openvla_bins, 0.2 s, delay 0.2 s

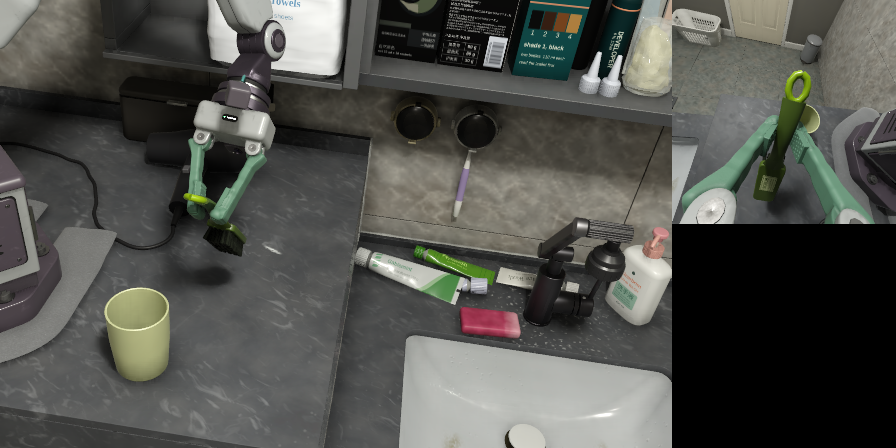R -146 -17 842, -26 94 -21, -96 -22 17, 11. Camera 703, 9 -80 -60

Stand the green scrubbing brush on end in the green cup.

111 127 107 100 120 134 0
